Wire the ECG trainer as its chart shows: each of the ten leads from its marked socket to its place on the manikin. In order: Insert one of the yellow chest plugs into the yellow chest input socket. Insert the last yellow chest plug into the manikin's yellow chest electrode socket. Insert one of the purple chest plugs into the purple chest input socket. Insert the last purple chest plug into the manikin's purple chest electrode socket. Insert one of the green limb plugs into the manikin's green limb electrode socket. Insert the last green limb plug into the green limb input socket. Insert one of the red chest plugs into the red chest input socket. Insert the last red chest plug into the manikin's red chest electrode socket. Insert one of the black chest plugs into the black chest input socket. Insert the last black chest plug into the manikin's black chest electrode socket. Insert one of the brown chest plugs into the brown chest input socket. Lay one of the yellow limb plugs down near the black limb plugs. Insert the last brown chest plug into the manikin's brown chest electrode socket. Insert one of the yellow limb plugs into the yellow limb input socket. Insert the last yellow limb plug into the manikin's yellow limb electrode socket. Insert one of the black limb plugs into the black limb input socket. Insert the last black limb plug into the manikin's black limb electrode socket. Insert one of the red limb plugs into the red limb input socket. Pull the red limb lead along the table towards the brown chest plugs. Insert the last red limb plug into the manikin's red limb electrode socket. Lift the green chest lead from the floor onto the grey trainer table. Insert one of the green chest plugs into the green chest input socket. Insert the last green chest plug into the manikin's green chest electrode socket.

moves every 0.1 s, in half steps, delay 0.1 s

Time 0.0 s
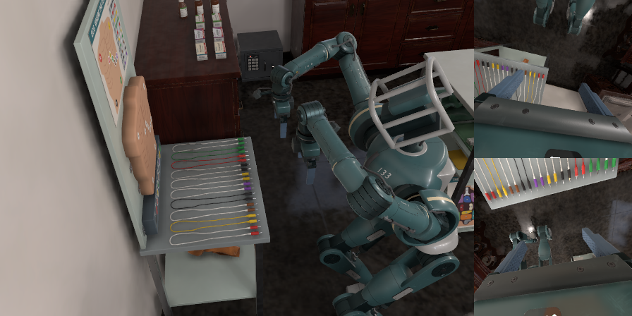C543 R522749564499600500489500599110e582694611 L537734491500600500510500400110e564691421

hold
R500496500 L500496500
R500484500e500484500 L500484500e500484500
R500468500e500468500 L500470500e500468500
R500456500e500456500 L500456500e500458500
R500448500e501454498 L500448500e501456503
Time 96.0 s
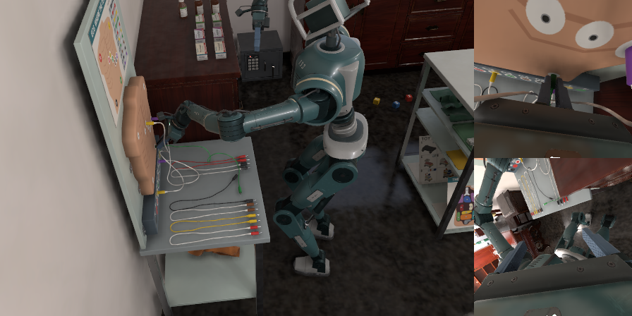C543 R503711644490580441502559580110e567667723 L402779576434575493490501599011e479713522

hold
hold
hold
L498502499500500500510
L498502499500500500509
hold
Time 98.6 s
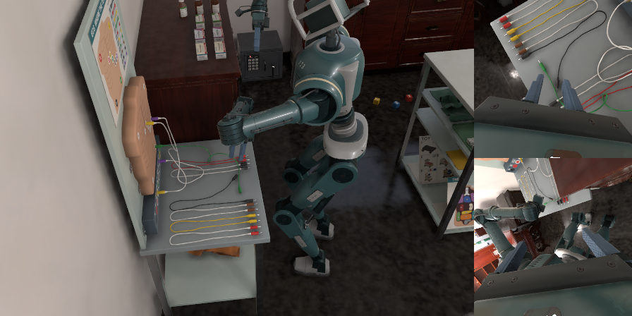C543 R503711644490580441502559580110e567667723 L482793561489582443409515539041e479718522

L512560454480420522500
L507566463479430523500
L504566475481448520500
L500558487489468513500
L500544496495486506500
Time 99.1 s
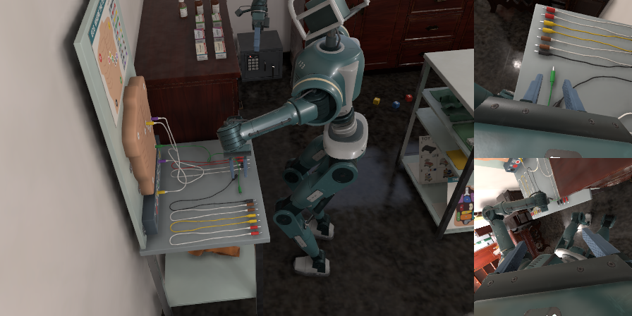C543 R503711644490580441502559580110e567667723 L483809554508572431401501490041e479729527

L500526500
L500512500
hold
hold
hold
L499502488500496500479
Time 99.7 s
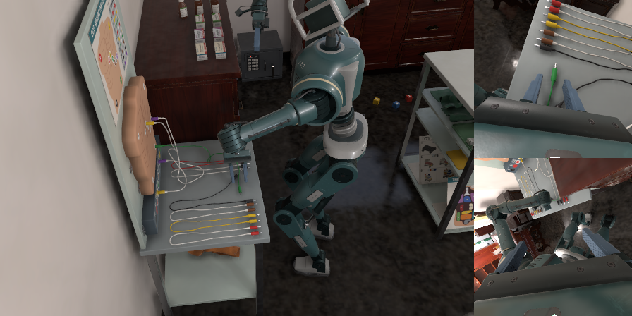C543 R503711644490580441502559580110e567667723 L483812554507572431400500490041e479732528

L499504475499494502500
L501504476
L501506485
L501512489
L500518491
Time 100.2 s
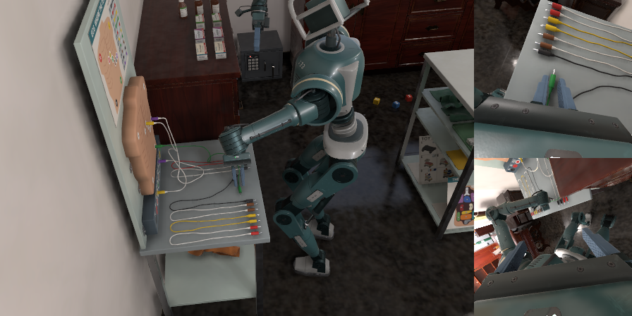C543 R503711644490580441502559580110e567667723 L483813549509572431401500487020e480732524

L499520493
L499518497
hold
L502504501
hold
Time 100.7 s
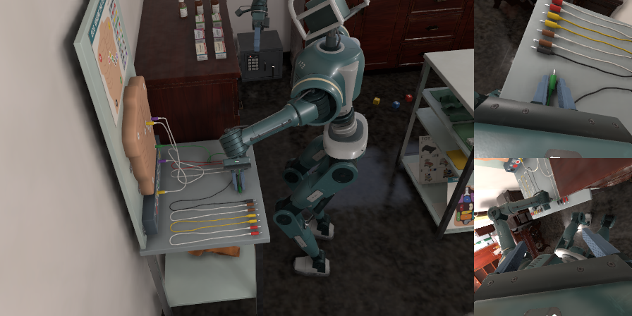C543 R503711644490580441502559580110e567667723 L483816548508572431401500487019e480733524

hold
L500504500502500501481
hold
hold
hold
hold
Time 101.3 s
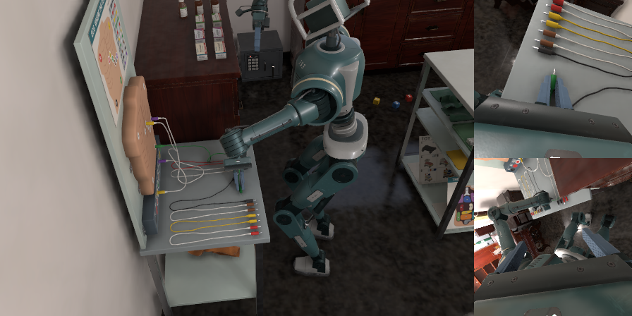C543 R503711644490580441502559580110e567667723 L484817548509572431401500487011e481734524

hold
L496492500
L496470504499500502500e496480500
L497440514501504498500e493462496
L498410530504510496500
L501394547511522492500e490438502
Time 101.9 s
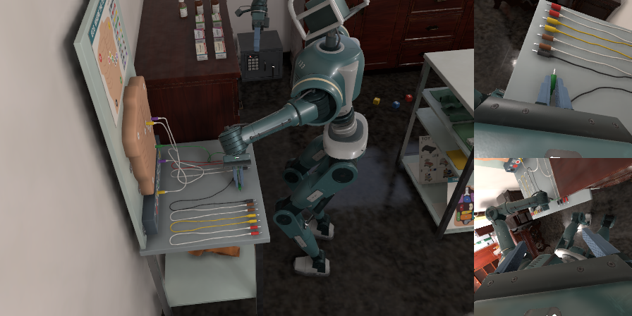C543 R503711644490580441502559580110e567667723 L483808550507573432401500490011e479727523

L500394563515538487500e486424520
L499406573517552484500e486436529
L497420583519564485500e488450532
L494440584516570486500e489468535
L488454588515578487500e490470542
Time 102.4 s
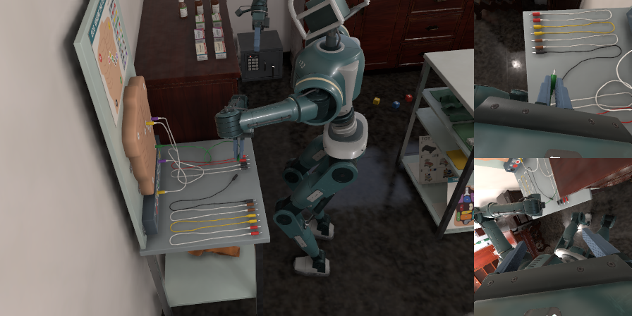C543 R503711644490580441502559580110e567667723 L482783568489582444406510533011e476712530

L479472588511582492500e491474545
L467488589505586498500
L453504586502584505500
L438520581499578511500
L421534570498566517500
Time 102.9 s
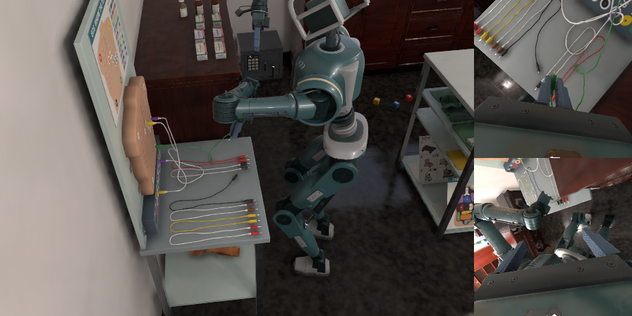C543 R503711644490580441502559580110e567667723 L472780593455585471460510591011e474708542

L404546559499554520500
L391552544503538521500e497518510
L386552531507522521500e497520505
L381550519509512518500
L375550509507506513500
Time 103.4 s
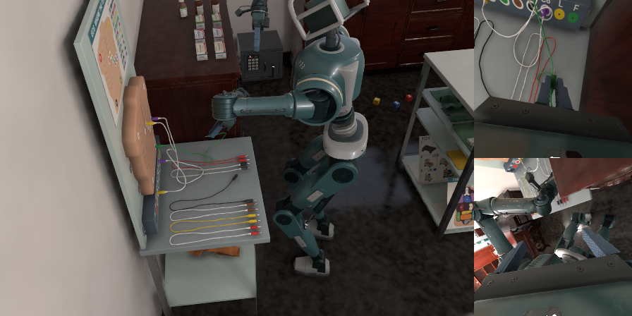C543 R503711644490580441502559580110e567666723 L448792604436576489488504599011e473713546

L370548500505504507500
L369540493504502504500
L380528490
L394518488
L421512488
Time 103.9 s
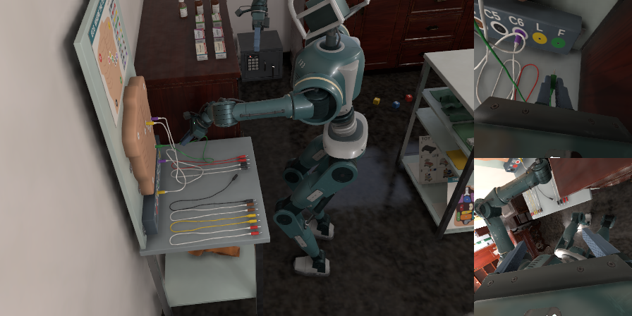C543 R503711644490580441502559580110e567666723 L413802605432573494491500600011e473721549

L446506491
L472502493
L488500496
hold
hold
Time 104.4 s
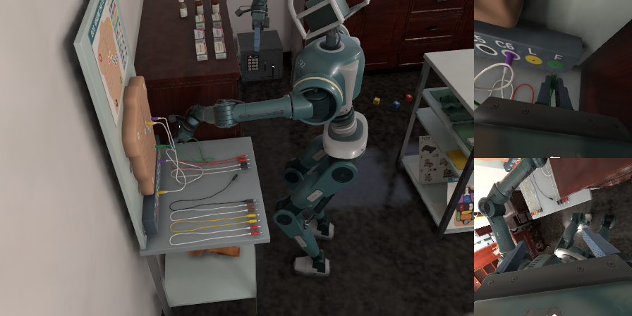C543 R503711644490580441502559580110e567666723 L406803604432573494491500600011e474723551

hold
L498502499
L495504497500498500500
L490504497
L489504499
L489504499
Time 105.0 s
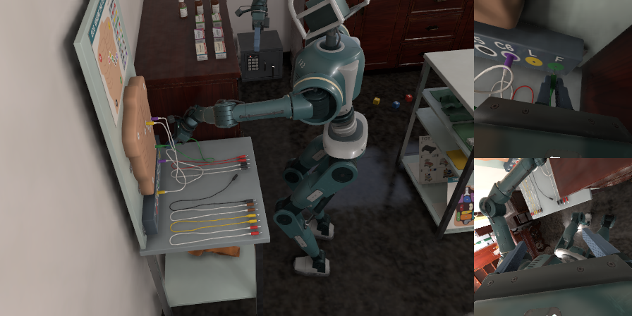C543 R503711644490580441502559580110e567666723 L404804603432573493490500599011e474724552

L490502497
L490500497
L490498497
L487500496
L487500496
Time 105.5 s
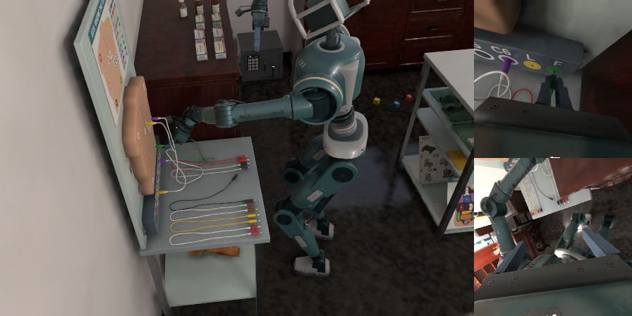C543 R503711644490580441502559580110e567666723 L402804603433574493490500600011e474724552

L484500496
L484500496
L482500496
L480500495
L479500494
